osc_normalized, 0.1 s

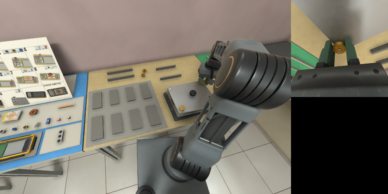R 431 -198 84, 0 -1 -100, 24 97 -1, 26. Base. Head -4 54. Camera 12 161 549, 58 -4 -81, -7 -100 0

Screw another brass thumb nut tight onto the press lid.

[0.000, 0.000, 0.000, 0.000, 0.000, 0.000, 0.12, 0.000, 0.000, 0.000, 0.000, 0.000]
